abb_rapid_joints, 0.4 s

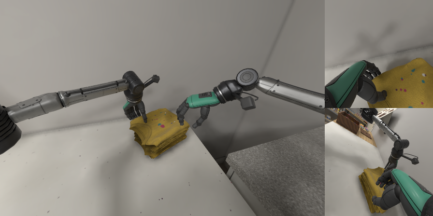R joints 100 58 -84 101 121 -56 -42, 520 -113 985, 5 20 -98, 23 95 21, 32, tips 15 23 124, 21 70 126, 4 71 126, -13 71 122, -28 73 109. L joints 103 24 -93 75 68 -80 94, 647 77 917, -7 -26 -96, -79 -58 21, 49, tips 15 -16 124, 21 -79 125, 4 -81 125, -13 -79 122, -27 -81 109. Torso joints 202. Base. Head -2 22. Camera 172 -3 1271, 85 -3 -53, -3 -100 1
T_ROB_R: MoveAbsJ [100.4,58.1,-84.4,100.6,121.4,-55.9,-41.7], vmax, fine, tool0;
T_ROB_R: g_MoveTo 32.2;
T_ROB_R: Set_thumb [14.5,23.1,124.5];
T_ROB_R: Set_index [21.3,70.0,125.5];
T_ROB_R: Set_middle [3.9,70.6,125.7];
T_ROB_R: Set_ring [-12.5,70.9,122.0];
T_ROB_R: Set_little [-27.7,73.0,109.3];
T_ROB_L: MoveAbsJ [103.1,24.4,-93.2,75.3,68.3,-79.9,93.9], vmax, fine, tool0;
T_ROB_L: g_MoveTo 49.1;
T_ROB_L: Set_thumb [14.9,-15.9,124.3];
T_ROB_L: Set_index [20.8,-79.2,125.0];
T_ROB_L: Set_middle [3.9,-80.9,125.0];
T_ROB_L: Set_ring [-12.8,-78.5,121.9];
T_ROB_L: Set_little [-27.2,-80.7,109.2];
Set_torso [202.3];
Set_base [0.0,0.0,0.0];
Set_head [-1.9,22.0];

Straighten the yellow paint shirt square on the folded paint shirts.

T_ROB_R: g_MoveTo 32.0;
T_ROB_R: Set_thumb [14.6,23.0,124.5];
T_ROB_R: Set_index [21.4,69.9,125.6];
T_ROB_R: Set_ring [-12.6,70.8,122.0];
T_ROB_R: Set_little [-27.7,73.2,109.3];
T_ROB_L: MoveAbsJ [103.3,24.6,-93.1,76.5,68.3,-80.5,94.8], vmax, fine, tool0;
T_ROB_L: g_MoveTo 31.0;
T_ROB_L: Set_thumb [16.1,-28.5,122.9];
T_ROB_L: Set_index [20.8,-71.1,125.1];
T_ROB_L: Set_middle [3.9,-75.5,125.0];
T_ROB_L: Set_ring [-12.7,-73.0,121.9];
T_ROB_L: Set_little [-27.2,-74.6,109.2];
Set_base [0.1,0.0,0.0];
